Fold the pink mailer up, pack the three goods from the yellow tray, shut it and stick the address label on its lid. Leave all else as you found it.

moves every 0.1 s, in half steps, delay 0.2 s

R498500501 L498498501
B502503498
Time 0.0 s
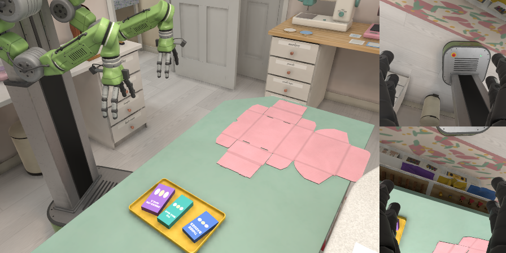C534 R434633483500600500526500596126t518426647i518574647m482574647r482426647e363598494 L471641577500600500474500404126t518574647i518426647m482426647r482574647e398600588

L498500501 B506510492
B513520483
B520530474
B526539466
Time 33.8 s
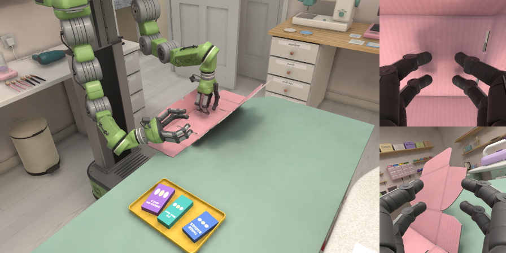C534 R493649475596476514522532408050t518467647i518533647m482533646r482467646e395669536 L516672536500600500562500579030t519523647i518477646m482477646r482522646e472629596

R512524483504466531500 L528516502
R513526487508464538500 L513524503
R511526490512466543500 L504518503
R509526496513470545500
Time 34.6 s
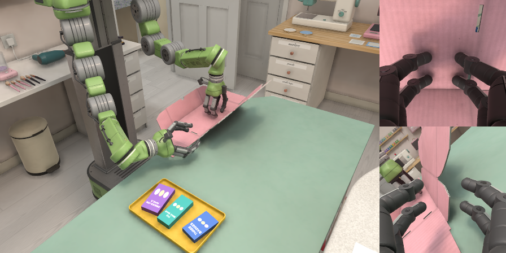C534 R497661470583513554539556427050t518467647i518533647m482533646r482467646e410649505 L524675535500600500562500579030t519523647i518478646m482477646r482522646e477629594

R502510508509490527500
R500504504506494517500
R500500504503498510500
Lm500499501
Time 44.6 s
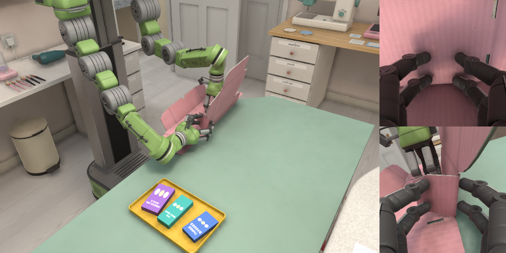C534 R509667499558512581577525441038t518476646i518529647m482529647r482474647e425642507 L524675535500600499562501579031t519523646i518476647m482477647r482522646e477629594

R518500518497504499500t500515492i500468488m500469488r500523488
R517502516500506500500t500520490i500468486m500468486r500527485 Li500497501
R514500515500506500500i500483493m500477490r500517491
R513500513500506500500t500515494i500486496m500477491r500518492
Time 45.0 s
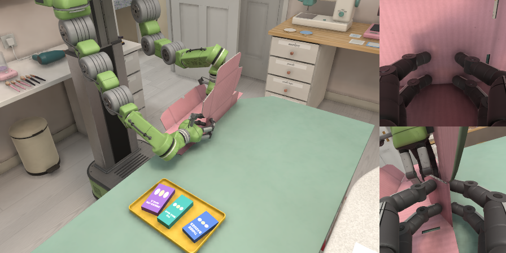C534 R513667502559514579576523439004t518489642i518509640m482513642r482495640e426643509 L524675535500600499562501579031t519523646i518476647m482477647r482522646e477629594

R513500513500506500500 Lt499500500i500496502
R511500513i500484494r500520490
R507500510502504499500t500511495i500486494m500481492r500518491
Rt500508496i500489495m500485493r500515492
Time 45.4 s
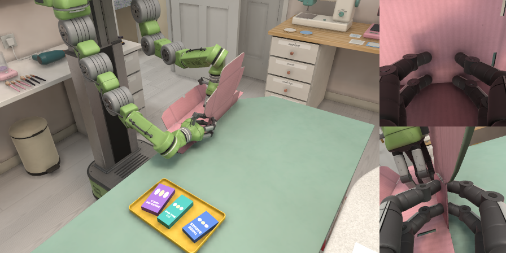C534 R516668504562514577574523436001t518492642i518509642m482510643r482495641e425646512 L524675535500600500562500579029t518523646i518478646m482477646r482522646e477629594

R504500507t500506497i500493497m500488495r500512494 Li500494502
Rt500504499i500495499m500491497r500510496
R503500505500500500500t500502499i500497499m500493497r500508496 Li500493502m500497501
R503500505t500501499i500497500m500494498r500507497
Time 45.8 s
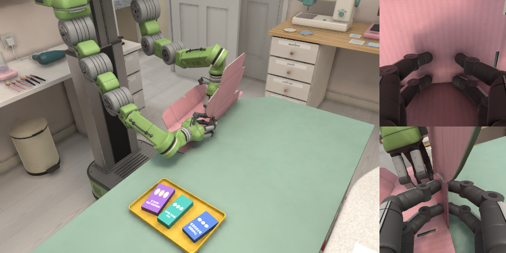C534 R516668504563514576573523436002t518492643i518510643m482511643r482495641e425647513 L524675535500600500562500579029t518523646i518478646m482477646r482522646e477629594

Rt500500499i500499500m500495498r500506497
Rm500496499 Li500493502
Rt500500501 L496508502i500492502
R497500499500502500500t500501500i500497499m500494498r500507497 L496508496500502500500
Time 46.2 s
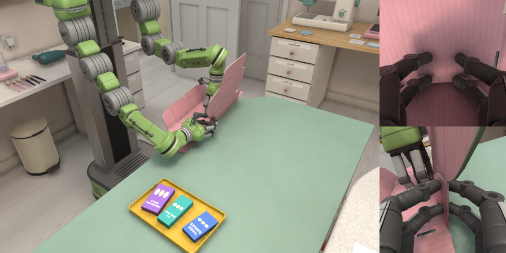C534 R516668504563514577573523436004t518491643i518511644m482511643r482495641e425646513 L524675535500600499562500579029t518523646i518478646m482477646r482522646e477629594

R491500491500504500500t500502499i500492496m500491496r500503499 L491508487500506500500
R488500484500506500500i500493497m500492497r500503500 L490508480500506500500
R486500480500508500500t500501499i500494497m500493497 L489508478502506499500m500498501
R483500479500508500500t500501500i500496498m500495498 L491508478502506499500t501500500
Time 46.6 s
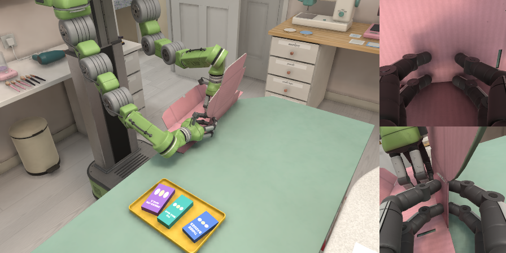C534 R516668504564514576572524435004t518491643i518511644m482511644r482494641e425647513 L524675534500600499563501578030t518523646i518477647m482476647r482522646e477629594

R483500479500506500500 L489508478502506499500m500499501
R486500480500506500500 L490508480500506500500
R487500482500506500500t500501499i500498499m500496498 L490508480500506500500
R490498489m500497499 L494508487
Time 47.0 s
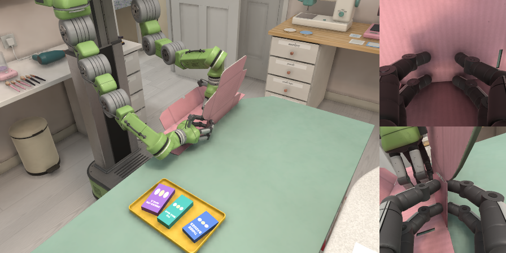C534 R513668499568514572568524431004t518491644i518510643m482511644r482493643e422649513 L522675529500600500567500574031t519523646i518476647m482476647r482522646e478628590

R495498494t500499500i500499499m500498499r500505497 L496508496502502499500
Li500496501m500499500
Rt500504499i500492497m500492497r500507497 Li500497501
Rt500506499i500490497m500490496r500508497
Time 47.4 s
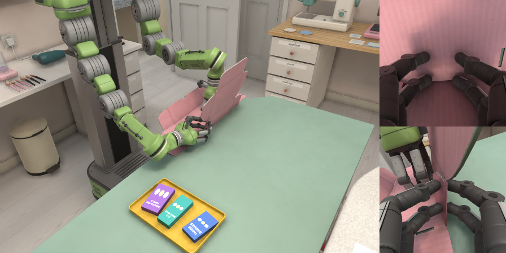C534 R511668497569514571567524430005t518490643i518511643m482511644r482492643e420649512 L522675526500600499569501573033t519523646i518474647m482477647r482522646e478627588

Rr500509497 Li500498501
Rt500499500i500497499m500496499r500503499
Rt500487502i500510502m500510502r500489502 Li500499501
Rt500479503i500521503m500521503r500477503 L496510502
Rt500479502i500522502m500522502r500475503 Li500499501m500499500
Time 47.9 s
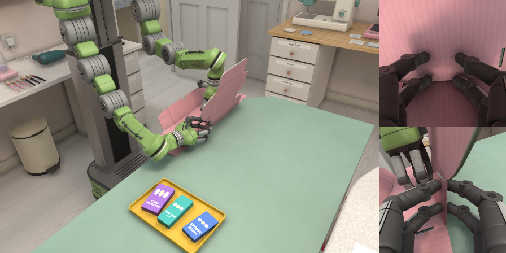C534 R511668497569514571567524430002t518491644i518510644m482510644r482492643e420649512 L522675526500600499569501573032t519523646i518475647m482477647r482522646e478627588

R499500503t500487501i500515501r500479501 Li500499501
Rm500507500r500489500 Li500499501
Rr500498500 Lt499500500
Rr500502500 Li500500501
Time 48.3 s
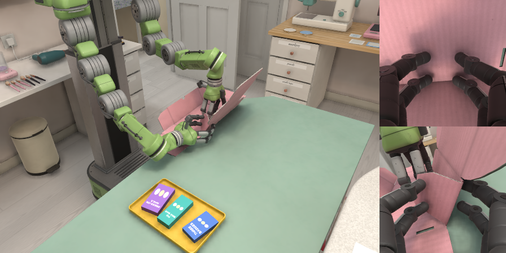C534 R511668496569514571567524430046t518469646i518531646m482530646r482468646e420649512 L522675526500600499569501573031t519523646i518476647m482477646r482522646e478627588

R499500507501500502500 L498508505m500499501r500501501
R498498510504498504500r500503500
R495498509508500507500
R495496503509500509500
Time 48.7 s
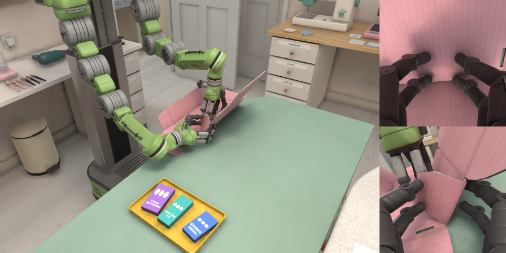C534 R511668497569514571567524430050t518467647i518533647m482533646r482465646e420650512 L522675526500600499569501573031t518523646i518476647m482477646r482523646e478627588

R491498495510502511500 Li500501501
R488496490509502509500r500499500
R486498485509502509500i500499500
R484498481508502507500 Lr500502500
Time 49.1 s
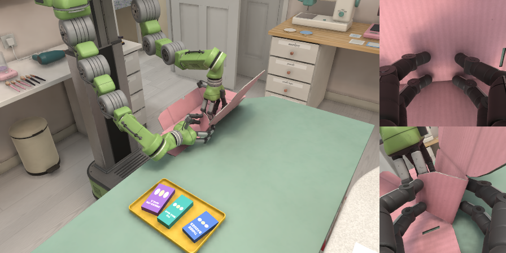C534 R510667497568514572566531431051t518467647i518534647m482533646r482467646e419650512 L522675526500600499569501573031t518523646i518476647m482477647r482522647e478627588

R480496477 Li500501500m500499500
R472498476
R459496485485496487500 Li500502500
R444494499467492469500 Lr500501501
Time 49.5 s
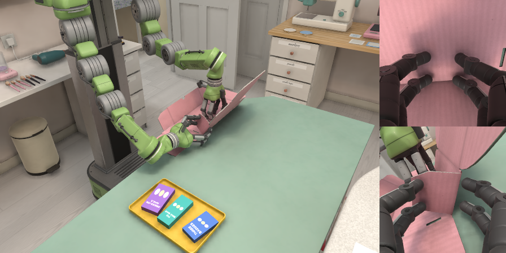C534 R507667493569513571562539432050t518467647i518533647m482533646r482467646e418649510 L522675526500600499569501573031t518523646i518476647m482477647r482523647e478627588

R433492509455488458500 L500498509502498499500
R431492510450486453500 L502484517
R428492509449486451500 L505480529500494500500
R428492511451486451500 L508486538499490498500m500501500r500499500
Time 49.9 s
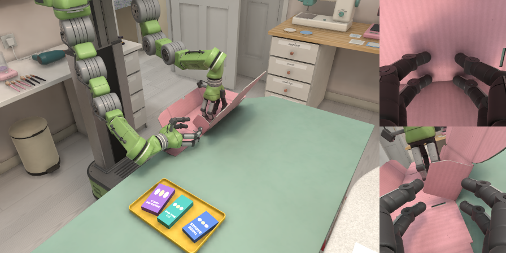C534 R498667491569515571568521430050t518467647i518533647m482533646r482467646e412653512 L522675526500600499569501573031t518523646i518476647m482477647r482523647e478627588

R428490511451484451500 L508498547500486500500i500499499r500499499
R428492511449484451500e470524515 L510502547500486500500
R422494518453486454500 L509512536500490500500i500499500
R418498527460488460500 L504524522
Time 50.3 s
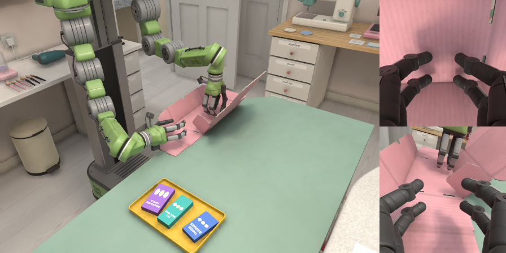C534 R481665492568517572572467440050t518467647i518533647m482533646r482467646e404658517 L523672533500600500564500577029t518523646i518478647m482477647r482524647e477627593

R437502527474492475500e470508530 L501520511
R463506520
R481502516498496496500 Lt501500500m500499500
R487500515
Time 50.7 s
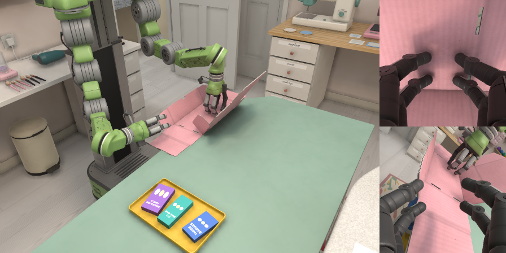C534 R466665496568519571562434458050t518467647i518533647m482533646r482467646e397663523 L524675538500600499560501580030t518523646i518477646m482478647r482523646e476630597

R487498515
R486498516
R483504515
R485502514 Lr500500501
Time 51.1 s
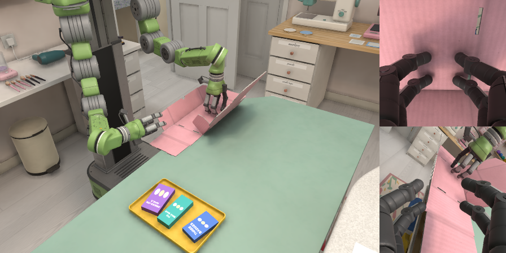C534 R463665499568518571561432459050t518467647i518533647m482533646r482467646e395660527 L524675538500600499560501580030t519523646i518477646m482477646r482523646e476628597

Le505544493
hold
hold
Lr500501501
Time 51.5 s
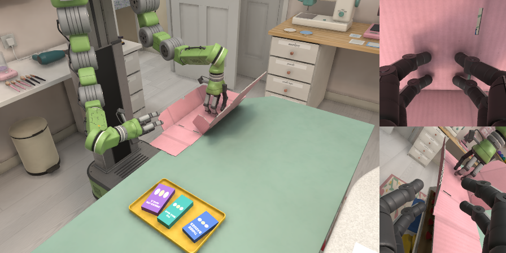C534 R460666501567518572562433460050t518467647i518533647m482533646r482467646e393649529 L524675538500600499560500580030t519523646i518477646m482477646r482523646e476628597

R505498506 L499510503
R522502518 L499512503i500501501
R537504529501500502500 L499514503
R540502531
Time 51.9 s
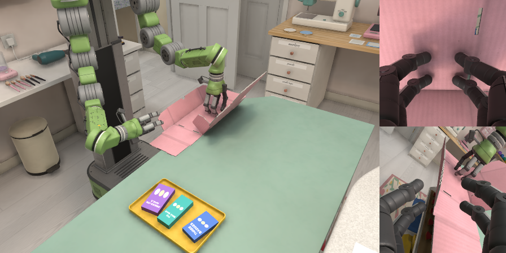C534 R460665502567519572562433460050t518467647i518533647m482533646r482467646e393649529 L524675538501600499560500580030t519523646i518477646m482477646r482522647e476630596

R537498522501500502500 Lr500501501
R538494499504500504500
R540490478509500509500
R546488471511500513500
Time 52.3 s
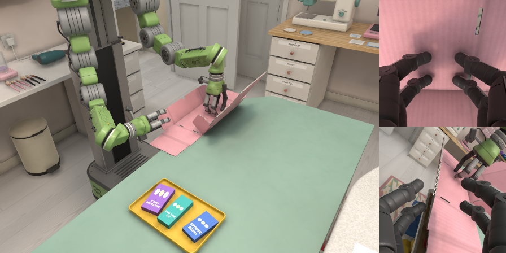C534 R468666507566519572563434460050t518467647i518533647m482533646r482467646e395651532 L524675538501600499560500580030t519523646i518477646m482477646r482523647e477630596

R550488480510500515500r500501500
R553486494509500513500r500503500 Lr500501501
R551486508504500509500
R543486523503498505500r500503500 L500514504501500502500i500500501
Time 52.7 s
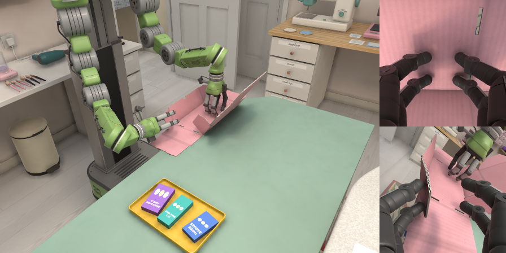C534 R477664502564519574568442456050t518467647i518533647m482533646r482465647e401647524 L524675538501600499560500580030t519523646i518477646m482477647r482523647e477630596

R533488535501498506500
R523494538504498507500r500501500
R508500525505500506500r500499500
R482502491r500499500
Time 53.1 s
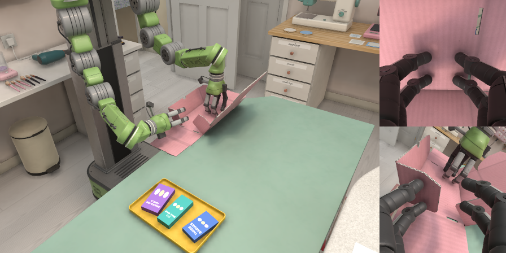C534 R485661506562520576572447456050t518467647i518533647m482533646r482468647e405646523 L524675538500600499560500580030t519523646i518477647m482477647r482523647e477630596

R456504461 Li500500501r500502501
R438508451501502502500
R429514466501502502500
R425522501504504503500
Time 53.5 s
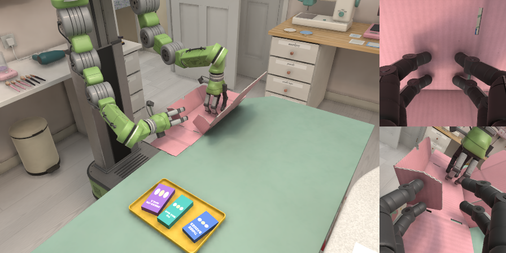C534 R482662505561520577574450454050t518467647i518533647m482533646r482467647e404646523 L524675538500600499560501580030t519523646i518477647m482477647r482523647e477630596

R431528536504506503500
R453528559504504503500
R486520563 Li500499501
R529508550501498502500
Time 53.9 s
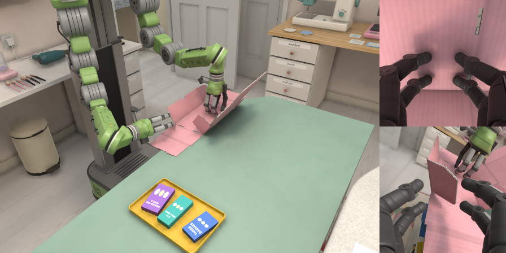C534 R469665502563520575573452452050t518467647i518533647m482533646r482467647e397647527 L524675538500600499560501580030t519523646i518477647m482477647r482523647e477630596

R554498538499494503500
R554496533498494501500
R538498532500494500500i500501500
R518498522500498500500
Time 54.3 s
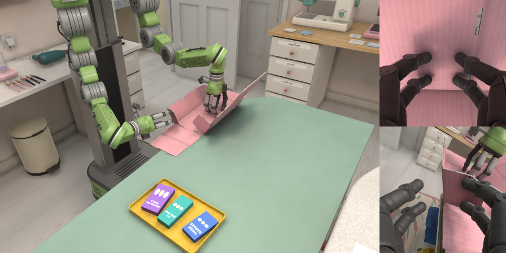C534 R470668514563520575574453451050t518467647i518532647m482533646r482467647e396650534 L524675538500600499560501580030t519523646i518477647m482477647r482523646e477630596

hold
hold
R501500502
hold
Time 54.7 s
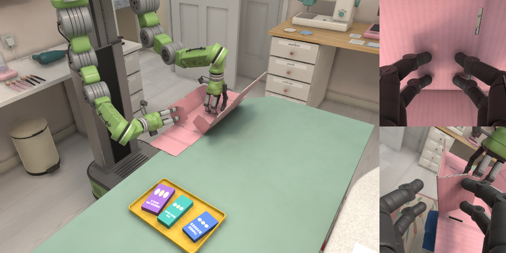C534 R475668518561521577575453453050t518467647i518533646m482533646r482467647e397651536 L524675538500600499560501580030t519523646i518477647m482477647r482523646e477630596

R506500504t500504500i500497500m500496500r500504500
R518500509502500504500t500510500i500491500m500491500r500509500
R528500515506500508500t500512500i500488500m500488500r500512500 Li500499501
R526500521511502513500t500512500i500488500m500488500r500512500
